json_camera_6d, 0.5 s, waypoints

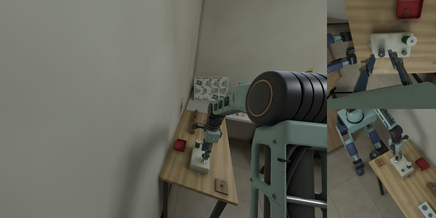R 238 246 695, -1 85 52, 10 -52 85, 49. Camera 704, 0 -86 -52
{"arm": {"position": [0.238, 0.246, 0.695], "rotation": [-0.995, -0.059, 0.082, 0.101, -0.518, 0.850], "gripper": 0.049}}

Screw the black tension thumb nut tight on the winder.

{"arm": {"position": [0.248, 0.219, 0.671], "rotation": [-0.920, -0.363, 0.145, 0.337, -0.545, 0.768], "gripper": 0.056}}
